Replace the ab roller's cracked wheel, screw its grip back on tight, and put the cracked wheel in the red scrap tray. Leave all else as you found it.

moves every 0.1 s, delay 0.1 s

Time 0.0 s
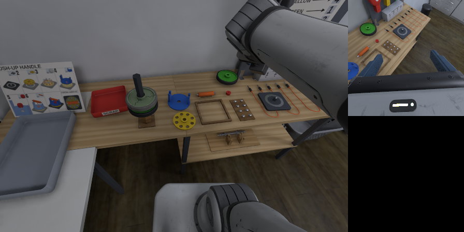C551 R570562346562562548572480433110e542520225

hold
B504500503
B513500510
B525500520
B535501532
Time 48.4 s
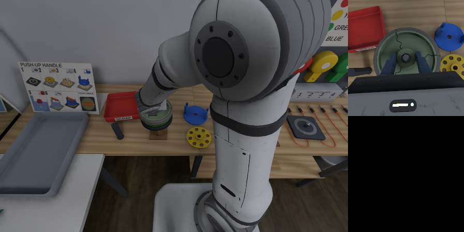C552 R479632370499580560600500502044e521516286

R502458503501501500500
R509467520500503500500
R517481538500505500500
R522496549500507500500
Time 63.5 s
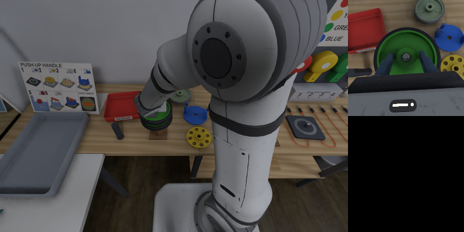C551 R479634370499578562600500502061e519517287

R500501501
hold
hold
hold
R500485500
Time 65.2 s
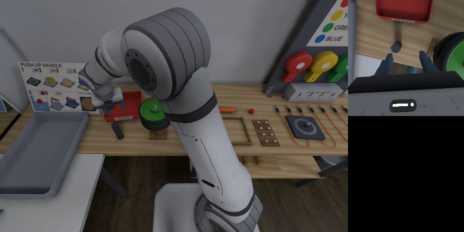C551 R433634362497598518594497535061e499527299

R482547496487492497500
R491538497491494498500
R498526499495496499500
R500513499
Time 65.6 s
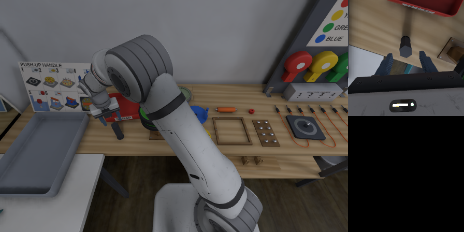C552 R426653360501600500589499546061e485541311

hold
hold
R501499500
hold
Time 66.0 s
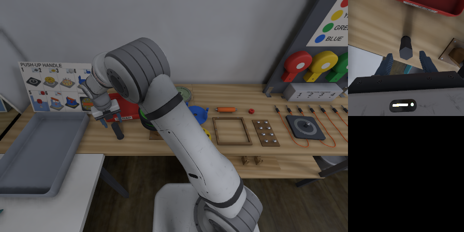C551 R426654360500600500589500546061e485542311

hold
R500513499
R500527499499500500500
R500532499
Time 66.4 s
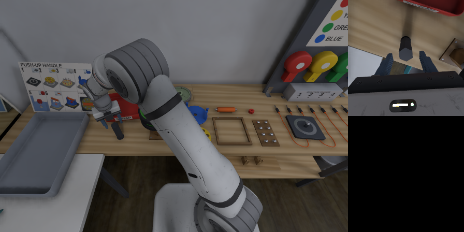C551 R426659360501600500589500546061e483544313

R500528500
R501520499
R500513500
R500506500
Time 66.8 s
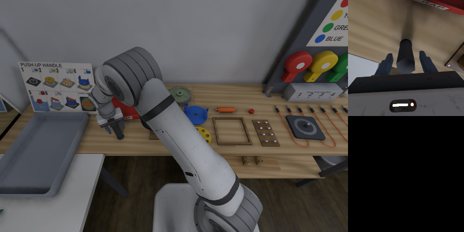C551 R426669360501600499589500546061e480549315

hold
hold
R500500500500500500460
R500500500500500500460
R500500500500500500460
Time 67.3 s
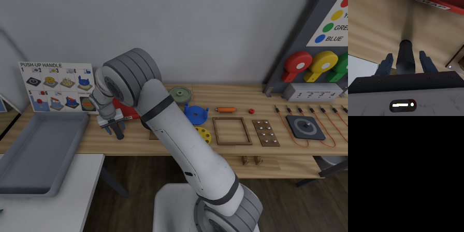C551 R426669360500600499589500546058e480549315

R500499500500500500460
R500499500500500500460
R500500500500500500465
R500500500
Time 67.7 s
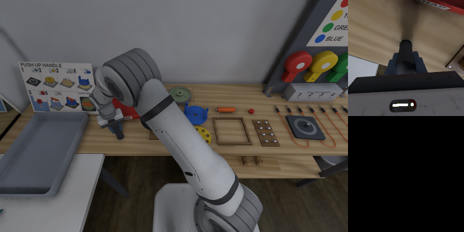C551 R426669360500600499589500546032e480549315

hold
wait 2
R500486500
R500472500
R500460500
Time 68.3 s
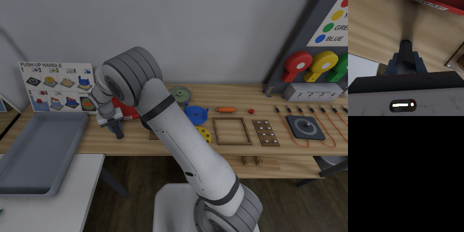C552 R426665360500600499589500546032e481548315

R501454500500501500500
R503450500500502500500
R507448500500503500500
R511448501500503500500
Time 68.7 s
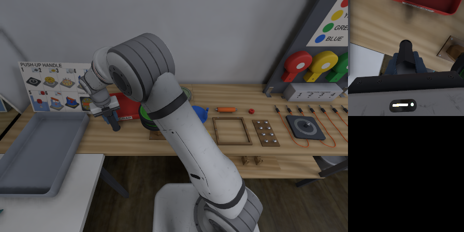C551 R427646360500600500590500544032e487539310

R515449502500504500500
R520451503499504500500
R526454504499504500500
R532459505500504500500
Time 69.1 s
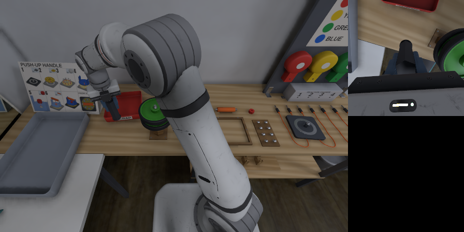C551 R434624361499600499592501539032e497530304

R538464505500505499500
R543470506500505499500
R546475507500504500500
R548479507500504500500
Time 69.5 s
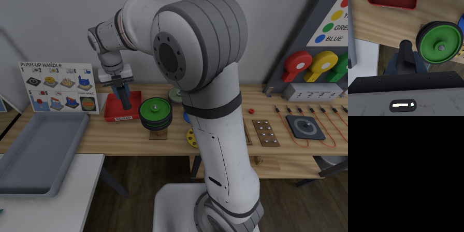C552 R454608364499600499595501532032e512521297

R549481507500504499500
R548485507500503499500
R544491507500502499500
R532501505500502499500
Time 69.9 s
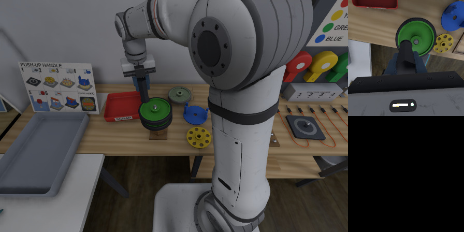C551 R472602367499600499596501528032e520518293

R517508502
R506507501
R502502501500500500500
hold
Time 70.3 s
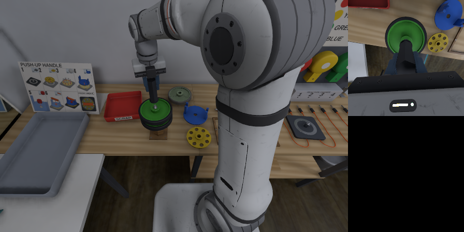C551 R479604368500600499596500527032e523517292

hold
R499510499
R499519499
R500519499
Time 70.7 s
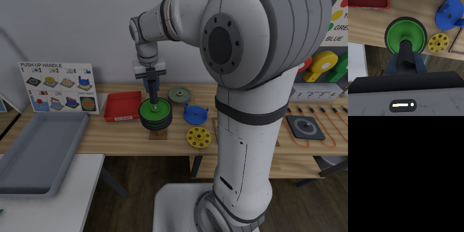C551 R479609368500600499596500526032e523518293

R500513500
R500509500
R500508500
hold
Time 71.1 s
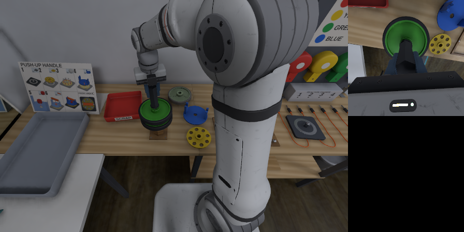C551 R479613368500600499596500526032e522518294

hold
R499501500500523500500
R500501500500546500500
R500501500500555501500
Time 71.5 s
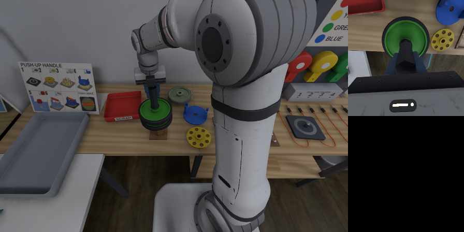C551 R478614368500600499600500504032e522518294

R500501500500556500500
R499501500500557500500
R500501500500556500500
R500501500500556500500
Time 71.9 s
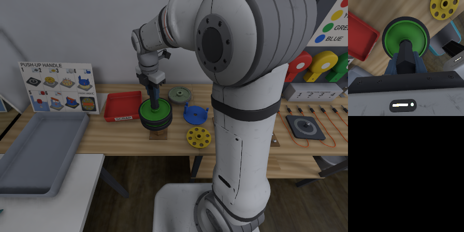C551 R478614368500600499570499429032e522518294

R500501500500556500500
R500501500500556500500
R500501500500556500500
R500501499500556500500
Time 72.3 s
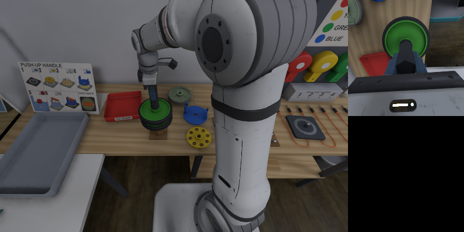C551 R478614368500600499485499401032e522518294

R500501499500556500500
R500501499500556500500
R500501499500556500500
R500501499499556500500
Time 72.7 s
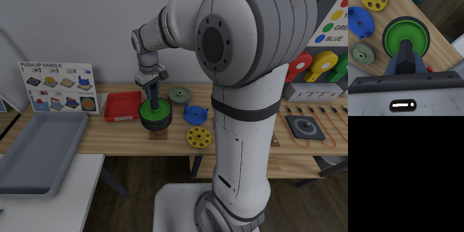C551 R478614368500600500417500444032e522518294

R500501499499556500500
R500501499499556500500
R500501499500556501500
R500501499499556501500
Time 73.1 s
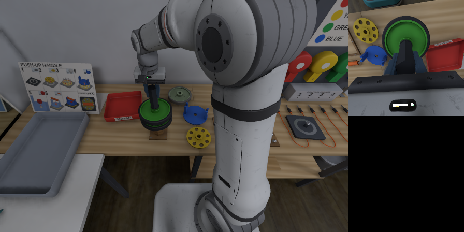C551 R478614368500600500403500524032e522518294

R500501499499556501500
R500501499499556501500
R500501499499556501500
R499501500499556501500
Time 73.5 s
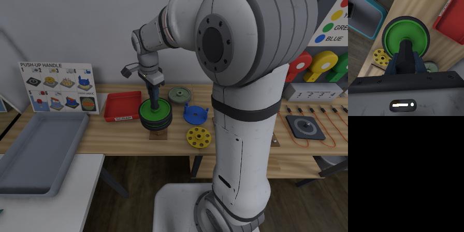C551 R479614368500600500453500588032e522518294

R499501500499556501500
R499501499500556501500
R499501499500555501500
R499501500500555501500
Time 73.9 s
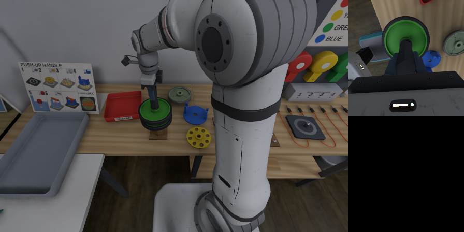C551 R479614368500600499524500597032e522518294

R499501500500552501500
R500501500500533501500
R500501500500512501500
hold
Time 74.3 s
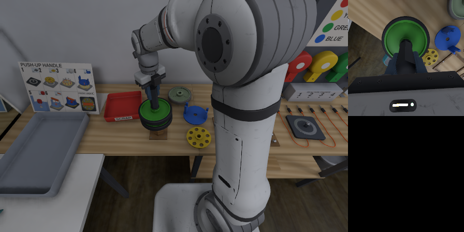C551 R479614368500600499574500567032e522518294

hold
R499501500500500500513
hold
hold
hold
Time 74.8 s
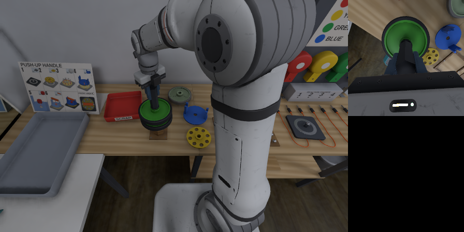C551 R479614368500600499575500566036e522518295

R500500500500496501500
R500499500500477501500
R500499500500457500500
R500499500500448500500
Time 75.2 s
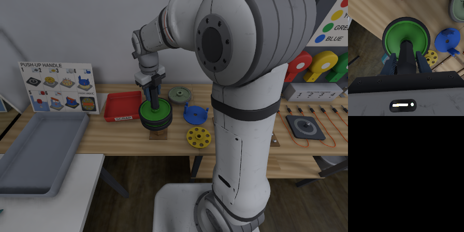C551 R478614368499600499565501576045e522518294

R500499500500446500500
R500499500500446500500
R500499500500446500500
R500500500500446500500
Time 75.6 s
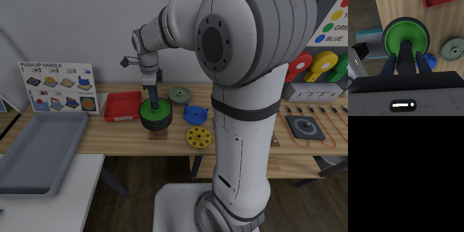C551 R478614368500600499491501600045e522518294

R500500500500446500500
R500500499500446500500
R500500499500446500500
R500500500500447500500
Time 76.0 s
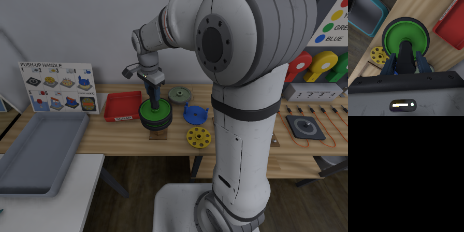C551 R478614368500600499416500554045e522518294

R500500500500447500500
R501500500500446500500
R501499500500446500500
R500499500500446500500
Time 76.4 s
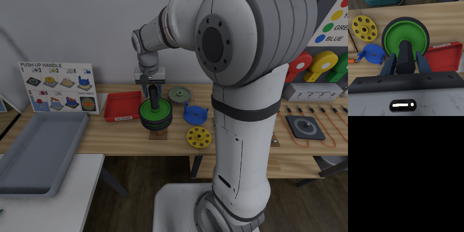C551 R479614368500600499403499477045e522518294

R500500500500446500500
R500500500500446500500
R500500500500446500500
R500500500500446500500
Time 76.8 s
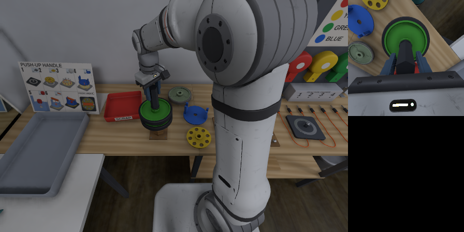C551 R479614368499600499440499420045e522518294

R500500500500446500500
R500500500501446500500
R500500500501446500500
R500500499500446500500
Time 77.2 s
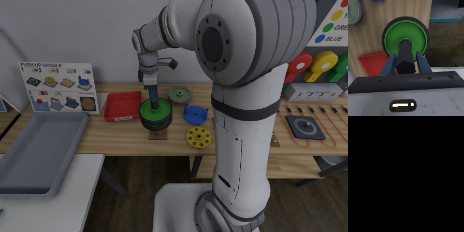C552 R479614368500600499517499401045e522518294

R500500500500447500500
R500500500500447500500
R500499500500450500500
R500499500500468500500
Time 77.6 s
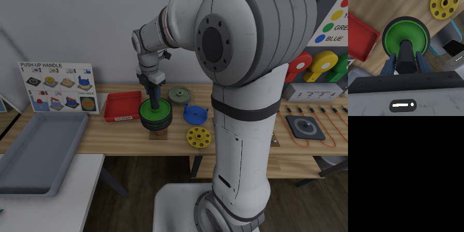C551 R479614368500600499587500452045e522518294

R500500500500488500500
hold
hold
R500500500500501500460
R500500500500500500460
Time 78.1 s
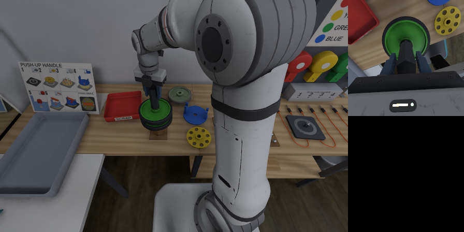C551 R479614368500600499595500469045e522518295

R500500500500500500460
R500499500500500500463
hold
hold
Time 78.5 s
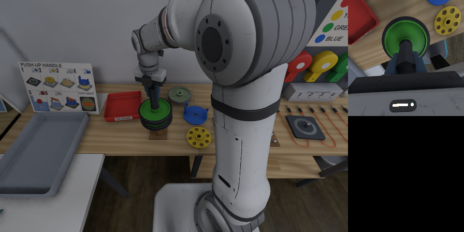C552 R479614368500600499595500469032e522518294

R500499500500504500500
R500499500500523500500
R500500500500543500500
R500500500500552500500
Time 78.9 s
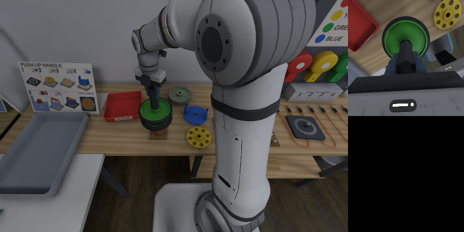C551 R478614368500600499586499448032e522518295

R500500500500553500500
R500499500500554500500
R500499499500554500500
R500499499500554500500
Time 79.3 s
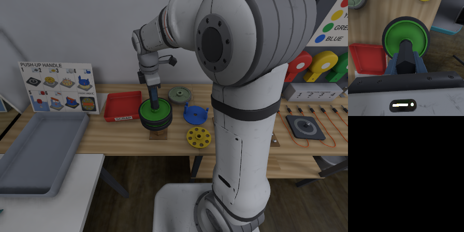C552 R478614368500600499513499401032e522518294

R500499500500554500500
R500500500500554500500
R500500499500554500500
R500500499499554500500
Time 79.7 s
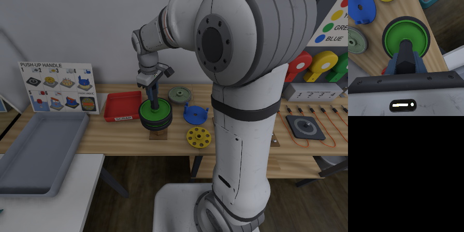C552 R478614368500600500437500422032e522518294

R500500499499554500500
R500500499499554500500
R500500499499554500500
R500500499499554500500
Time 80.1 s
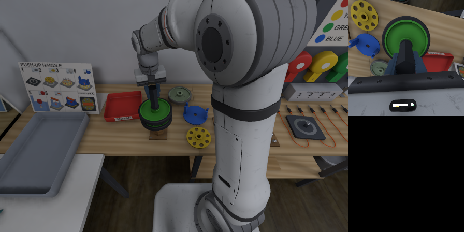C552 R479614368500600500400500491032e522518294

R500500499499554500500
R500500499499554501500
R500500499500554501500
R499500499500554501500
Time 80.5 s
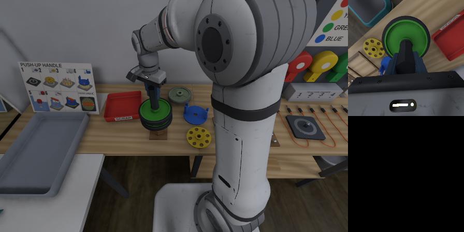C552 R479614368500600500425500566032e522518294

R499500499499554501500
R499500500499554501500
R499500500500554501500
R499500499500555501500
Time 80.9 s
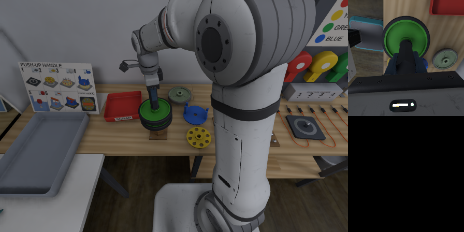C551 R479614368500600499495501600032e522518295

R499500499500555501500
R499500500500554501500
R500500500500550501500
R500500500500531501500
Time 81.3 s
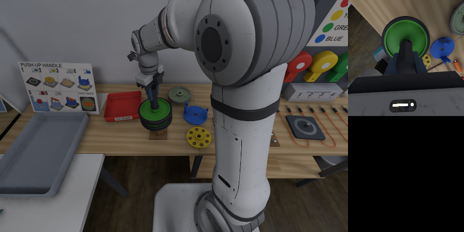C551 R479614368500600499568501574032e522518295

R500500500500512501500
hold
hold
R499499500500499500513
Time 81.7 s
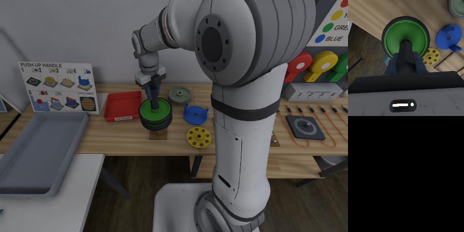C551 R479614368500600499575501566032e522518295

hold
hold
hold
R500500500500497501500
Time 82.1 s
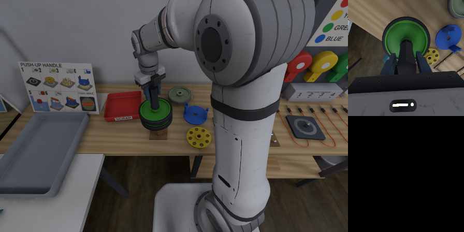C551 R478614368500600499575501567045e522518295

R500500500500478500500
R500500500500458500500
R500500500500448500500
R500500500500446500500
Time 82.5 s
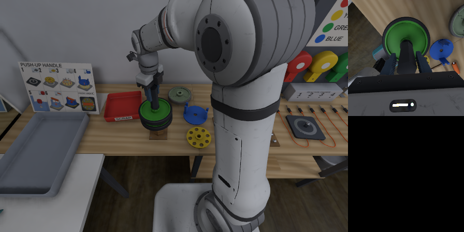C551 R478614368500600499532501595045e522518295

R500500500500446500500
R500500499500446500500
R501500500500446500500
R500500500500446500500
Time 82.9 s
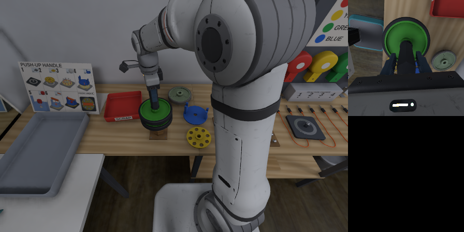C551 R479614368500600499453501588045e522518294

R500500500500446500500
R500500500500446500500
R500499500500446500500
R500499500500446500500
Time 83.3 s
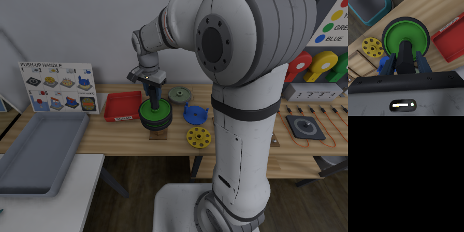C551 R479614368500600499407500537045e522518294

R500500500500446500500
R500500500500447500500
R500500499500447500500
R500500499500446500500
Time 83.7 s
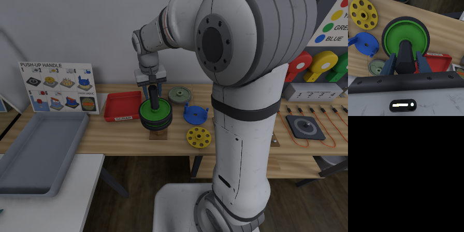C551 R478614368499600499409499459045e522518294

R500500500500446499500
R500500500500446499500
R500500500500446500500
R501499500500446500500
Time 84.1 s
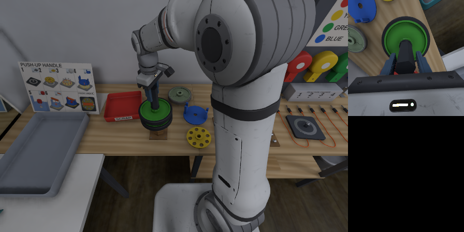C551 R478614368500600499476499403045e522518294

R501499500500446500500
R500500500500446500500
R500500500500446500500
R500500500500446500500
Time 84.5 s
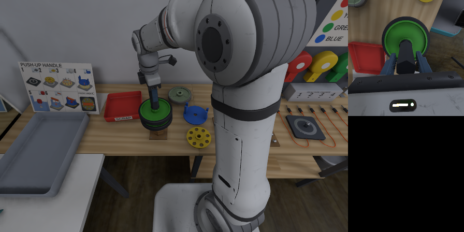C551 R479614368500600499545499411045e522518294

R500500500500446500500
R500500500500450500500
R500500500500469500500
R500500500500489500500
